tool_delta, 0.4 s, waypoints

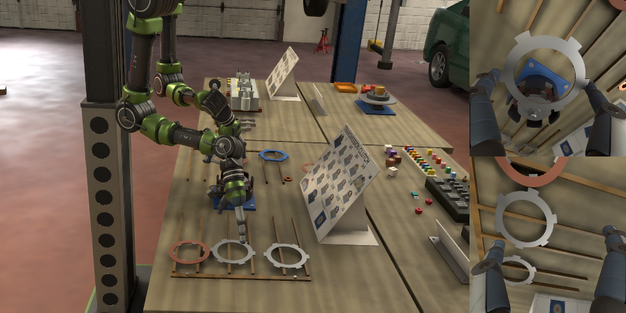R 34 758 1231, 0 100 -1, -36 0 93, 126, tips 0 -78 144, 12 88 140, -12 104 128. L 13 708 1626, 0 100 0, 86 -1 51, 126, tips 0 69 146, 12 -78 144, -12 -104 128. Base. Camera 1650, 2 40 92, 100 -5 0

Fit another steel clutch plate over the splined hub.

R500500500t500500500i500500499m500500500 L406483493501500497500t500489503i500518505m500500500 B500500500
